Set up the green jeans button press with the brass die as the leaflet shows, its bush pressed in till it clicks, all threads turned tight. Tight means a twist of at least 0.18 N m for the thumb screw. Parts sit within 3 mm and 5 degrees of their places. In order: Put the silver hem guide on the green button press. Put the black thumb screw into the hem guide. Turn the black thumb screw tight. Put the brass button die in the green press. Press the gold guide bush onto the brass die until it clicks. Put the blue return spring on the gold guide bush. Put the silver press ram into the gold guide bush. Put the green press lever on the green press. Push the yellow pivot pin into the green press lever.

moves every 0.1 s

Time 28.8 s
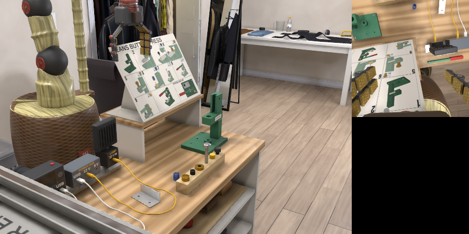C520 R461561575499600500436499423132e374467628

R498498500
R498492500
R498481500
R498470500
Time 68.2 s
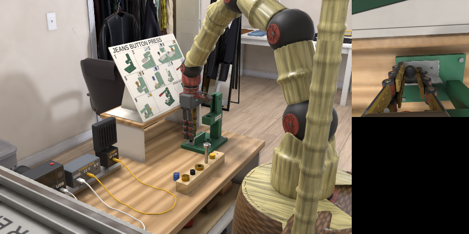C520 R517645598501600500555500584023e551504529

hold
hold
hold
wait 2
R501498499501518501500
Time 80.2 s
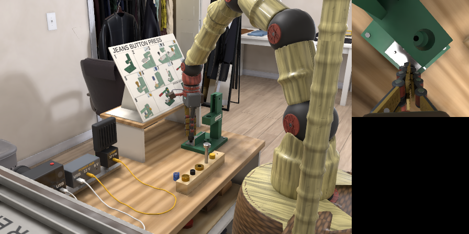C520 R517643598500600499514499401000e551504528

R501504499501562500500
R501504499500562500500
R501503499500558500500
R501500499500538500500
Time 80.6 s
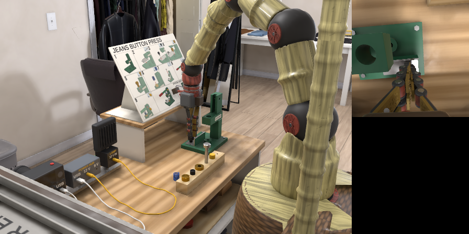C520 R517643598500600500437500423000e551503528

R501497499500511500500
R501496499500479500500
R501496498500454500500
R501497497501442500500
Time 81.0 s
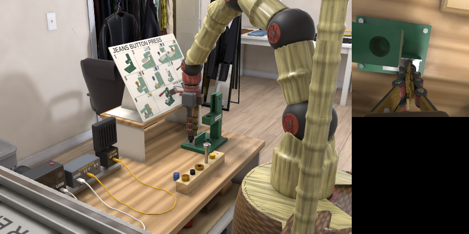C520 R517643598500600499471500404000e551503528

R501497498501439501500
R500498499500438500500
R500499499500439500500
R500499499500439500500
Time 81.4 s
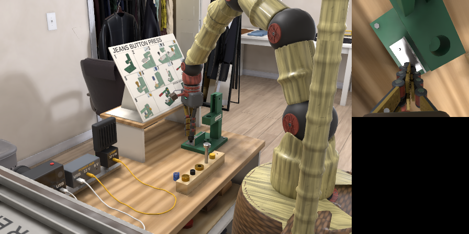C520 R517643598500600500557500418000e551503528

R501498499500439500500
R501497499500439500500
R500498498500439500500
R500498498500439501500
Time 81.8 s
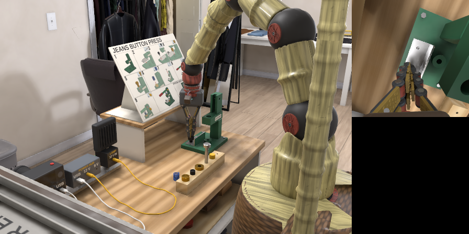C520 R517643598500600500600500494000e551503528

R500499498500439501500
R501498499501439500500
R500499499501443500500
R500502499500464500500
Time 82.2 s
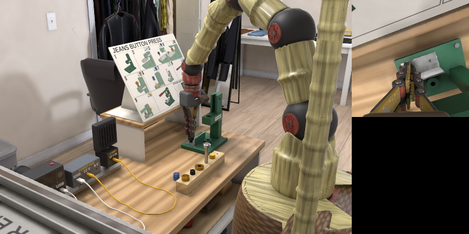C520 R517643598500600500572500570000e552503527

R500505499500490500500
R501503499500522500500
R500504499500548500500
R500504499500560500500
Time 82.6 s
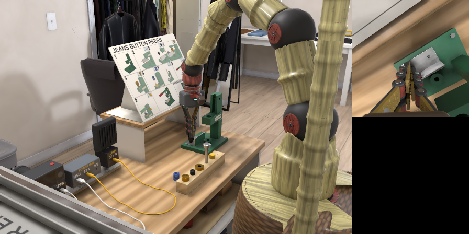C520 R517643598500600500593500536000e551503528

R500504499500562500500
R501504499500562500500
R501504499500563500500
R501504499500563500500
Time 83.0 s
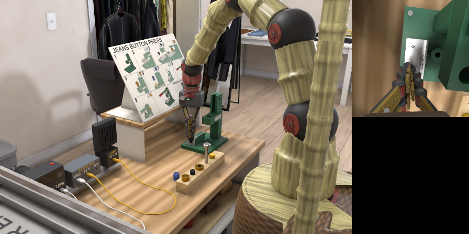C520 R517643598500600500586500449000e551504528

R501504499500562500500
R501504499500562500500
R501504499500562500500
R501504499500563500500
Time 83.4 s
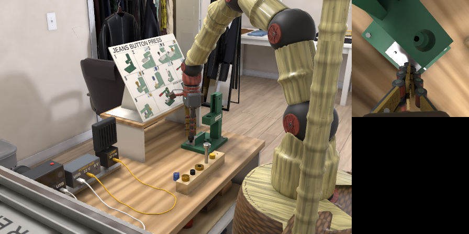C520 R517643598500600500515500401000e551504528

R501504499500563500500
R501504499500562500500
R501504499500558500500
R501504499500538500500
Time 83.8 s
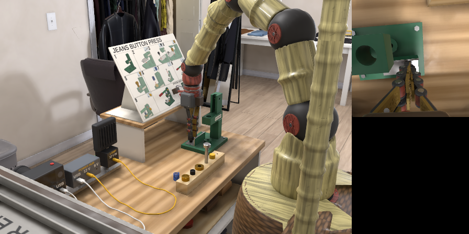C520 R517643598500600500437500423000e551504528

hold
hold
hold
R500500499
R500497499500497500500
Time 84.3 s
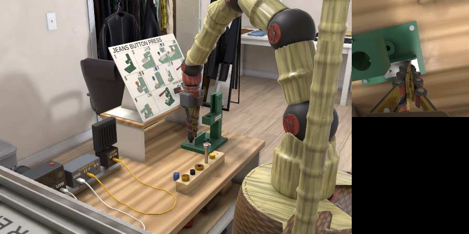C520 R517643598500600500433500426000e551504528

R500496499500476500500
R501496498500454500500
R501497497501442501500
R501497498501439501500
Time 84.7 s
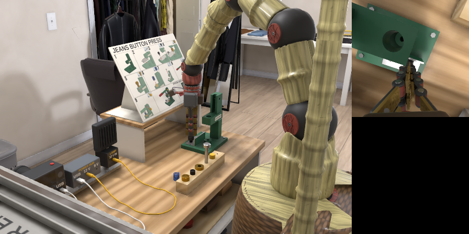C520 R517643598500600500494500400000e551503528

R501498499500439500500
R500498499500439500500
R500499499500439500500
R500498499500439500500
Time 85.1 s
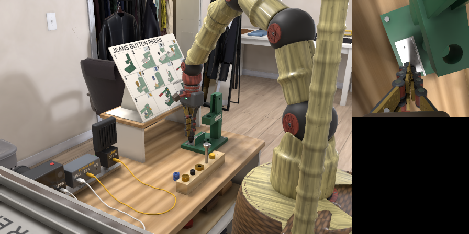C520 R517643598500600500574500433000e551503528

R501498498500439500500
R500498498501439501500
R500498499501439501500
R501498499500439500500
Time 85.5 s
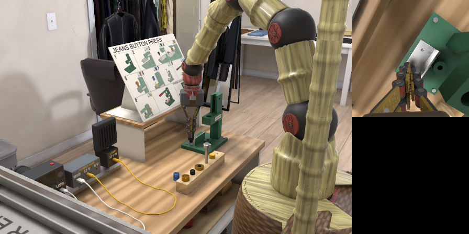C520 R517643598499600500599501516000e552503527

R501499499500439499500
R500499499500443500500
R500502498500464500500
R500504498501490500500
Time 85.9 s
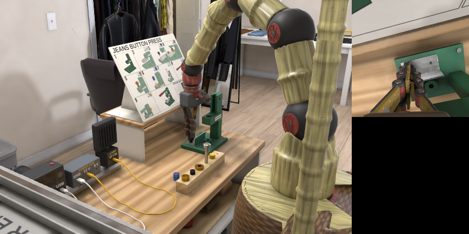C520 R517643598500600500569500572000e551503528

R500504498501522500500
R500504499500548500500
R500504499499560500500
R500504499499562500500
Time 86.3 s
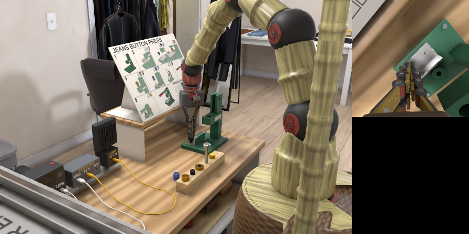C520 R517643598500600499599500515000e551504528

R500504499500562500500
R500504499500563500500
R500504499500563500500
R500504499500562500500
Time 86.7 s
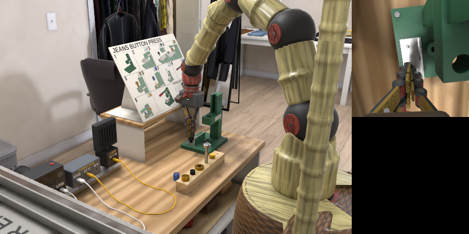C520 R517643598501600499573499432000e551504528

R500504499501562500500
R500504499501563500500
R500504499500563501500
R501504499500562501500
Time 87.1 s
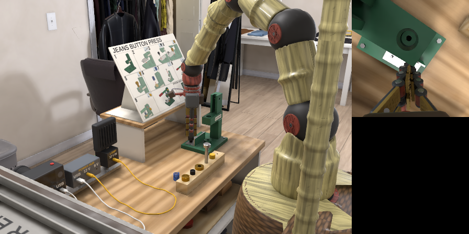C520 R517643598500600499492499400000e551504528

R501504499500562500500
R501503499500558500500
R501500499500538500500
R501497499500511500500
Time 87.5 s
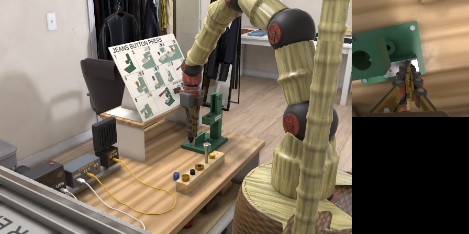C520 R517643598500600499433500426000e551503528

R501496499500479500500
R500496498501453500500
R500497498501442500500
R500497498500439500500
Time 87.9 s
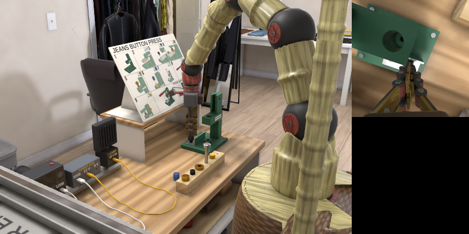C520 R517643598500600500493500400000e551503527

R501498499500439500500
R501499499500439501500
R501499498500439501500
R500498499500439500500
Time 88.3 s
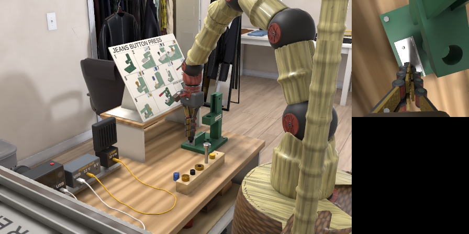C520 R518643598500600499574500433000e552503528

R500498499501439500500
R500498499501439500500
R500498498500439500500
R500498498500439500500
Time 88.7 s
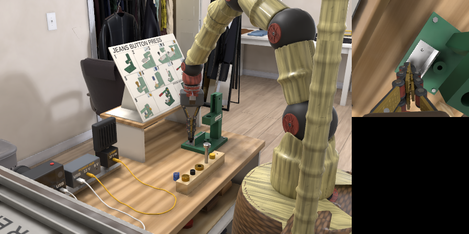C520 R517643598500600500599500516000e551503528

R500498499500439500500
R501499499500443500500
R501502499500464500500
R500505498500490500500
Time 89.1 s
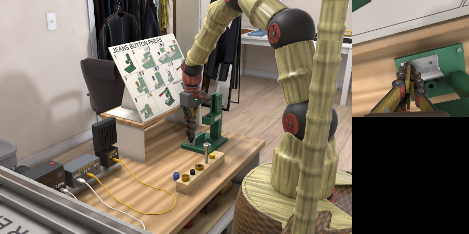C520 R517643598500600499569500572000e551503528

R500503499500522500500
R500504499500548500500
R500504499500560500500
R500504499500562500500
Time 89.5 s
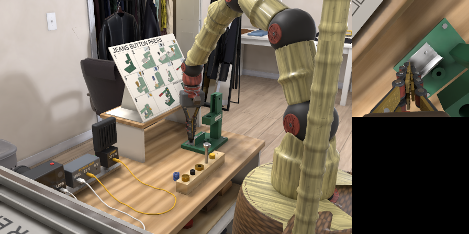C520 R517643598500600500599500515000e551504528

R500504499500562500500
R500504499500563500500
R500504499500563500500
R500504499500562500500
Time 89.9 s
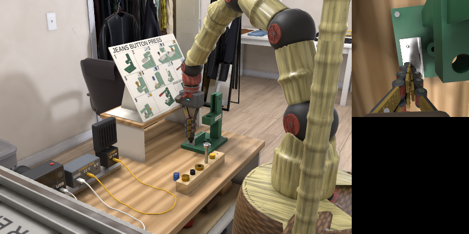C520 R517643598500600500573499432000e551504528

R500504500500562500500
R500504500500562500500
R501504500500563500500
R501504499501563500500
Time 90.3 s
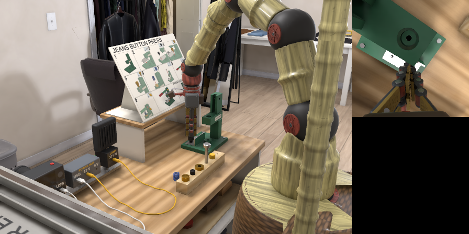C520 R517643598500600499492499400000e551504529

R501504499501562500500
R501504499500558500500
R501504499500538500500
R501504499500515500500
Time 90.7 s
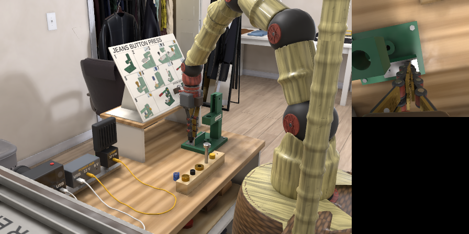C520 R517643598500600500433500426000e551504528

hold
hold
R501500499
R501497499500497500500
R501496499500476500500
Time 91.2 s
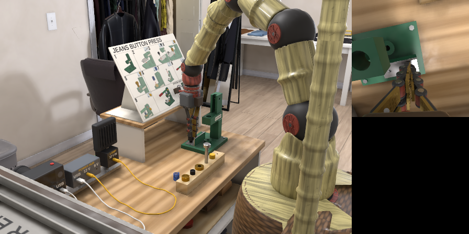C520 R517643598500600499434500425000e551503528

R501496499501453500500
R501497498501442501500
R500497497500439501500
R500498498500439500500
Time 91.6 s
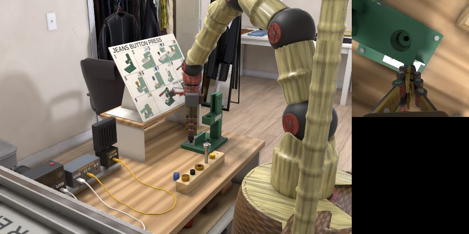C520 R517643598500600500505500400000e552503528

R500499499501439500500
R501499499500439500500
R501498499500439500500
R500498499500439500500
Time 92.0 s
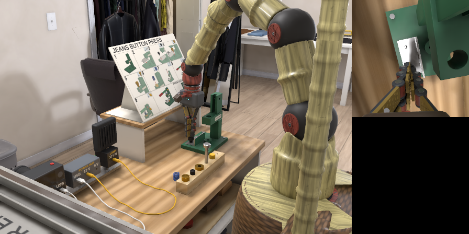C520 R517643598500600499581500441000e551503528

R500498499501439500500
R500498498501439500500
R500498498500439500500
R501498499500439500500
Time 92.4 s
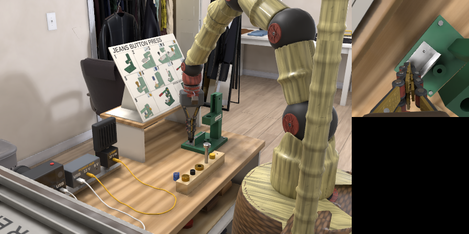C520 R517643598500600500596500527000e551503527

R501499499500443500500
R500502499500464500500
R500505498500490500500
R500503499500522500500
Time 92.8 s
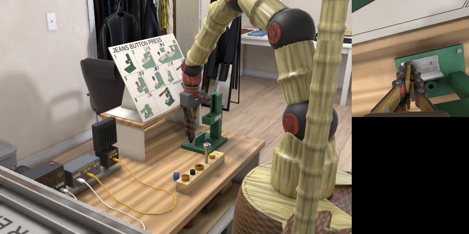C520 R517643598500600500569500572000e551503528

R500504499500548500500
R500504499500560500500
R500504499500562500500
R500504499500562500500
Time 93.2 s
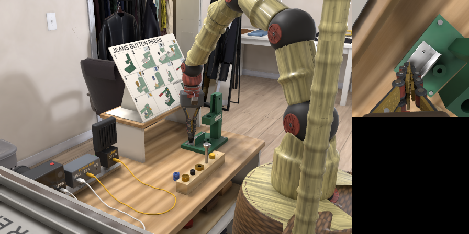C520 R517644598500600500600500504000e551504528

R500504499500563500500
R500504499500563500500
R500504499500562500500
R500504499500562500500
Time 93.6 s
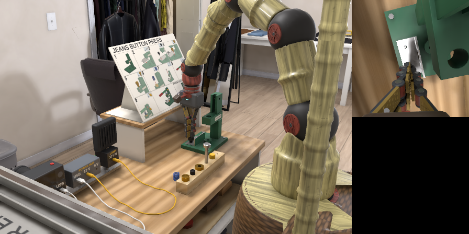C520 R517644598500600499565499424000e551504528

R500504499500562500500
R501504499500563500500
R501504499500563500500
R501504499500562500500
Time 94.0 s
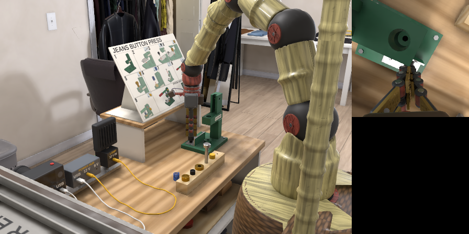C520 R517644598500600499481499402000e551504528

R501503499500558500500
R501500499500538500500
R501497499501511500500
R501496499501478500500
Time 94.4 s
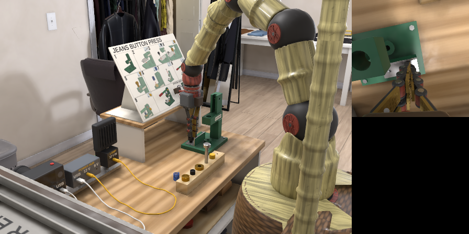C520 R517644598500600500434500425000e551503528

R501496498501453500500
R501497498500442500500
R500498498500440500500
R500498499500439500500
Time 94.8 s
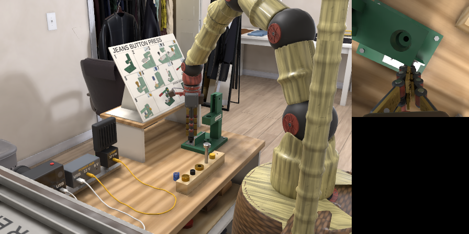C520 R517643598500600500505500400000e551503528

R500498499500439500500
R500498499500439501500
R500498498500439501500
R501498499501439500500
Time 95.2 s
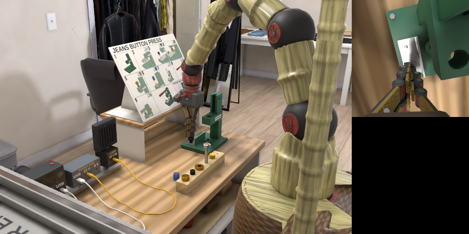C520 R517643598500600499581500441000e551503528

R501498499501439500500
R500498498500439500500
R500498498500439500500
R500498499500439500500
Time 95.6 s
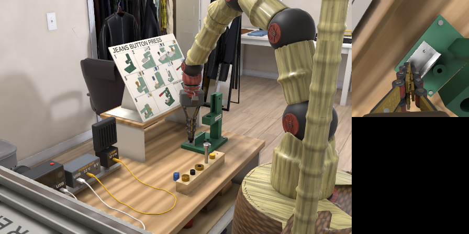C520 R517643598500600500596500527000e551503528

R501499499500443500500
R501502499500463500500
R500505499501490500500
R500504499501523500500
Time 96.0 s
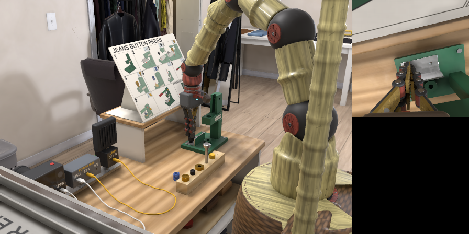C520 R517644598500600500569500572000e551503528

R500504499500548500500
R500504499499560500500
R500504499500562500500
R500504499500562500500
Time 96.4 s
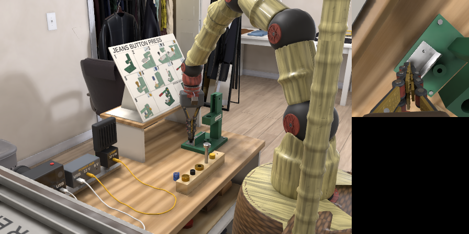C520 R517644598500600500600500503000e551504528

R500504499500562500500
R500504499500563500500
R500504500500563500500
R500504500500562500500
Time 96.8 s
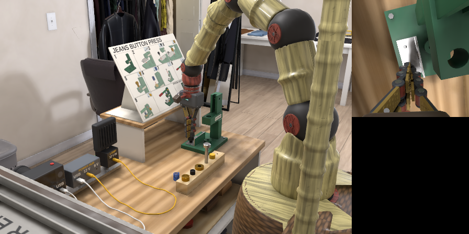C520 R517644598500600499565499424000e551504528

R501504499500562500500
R502504498500563500500
R503504497500563500500
R502504496500562500500
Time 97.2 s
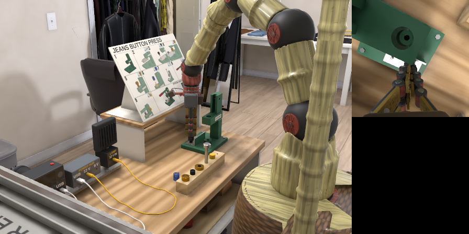C520 R517644599500600500481500402000e551504528

R502504496500558500500
R501504496499538500500
R501504496499516500500
hold
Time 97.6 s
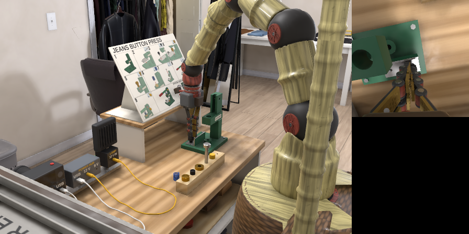C520 R517644599500600500432500426000e551504528

hold
R500499496
R500496496500497500527
R500493496500478500500
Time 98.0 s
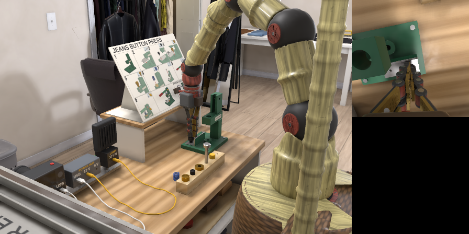C520 R517643598500600500436500423000e551503528

R501492498500457500500
R501494499500446501500
R501497499500444501500
R500498499500444500500
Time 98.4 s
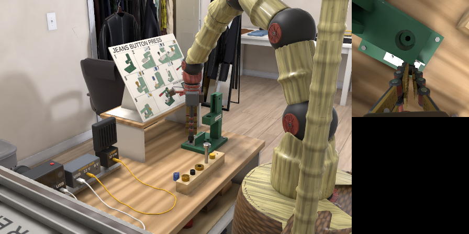C520 R517642598500600500509500400010e552502527

R500499498501444500500
R500499498501444500500
R501498498500445500500
R501499499500445500500
